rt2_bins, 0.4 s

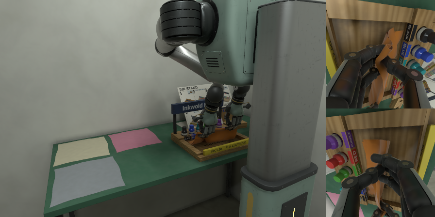R 312 -201 97, 27 0 -96, -96 0 -27, 0, tips 0 -1 140, 23 -8 142, 0 9 150, -23 1 142. L 320 -37 85, 35 0 -94, 94 -2 35, 0, tips 0 10 143, 23 1 144, 0 -6 149, -23 6 143. Base. Camera -478 554 490, 88 -41 -26, -43 -90 -3

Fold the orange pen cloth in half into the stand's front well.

0 113 128 118 128 126 128 255 128 128 128 128 128 128 128 128 128 128 128 128 117 128 118 128 123 128 255 128 128 128 128 128 128 128 128 128 128 128 128 128 128 128
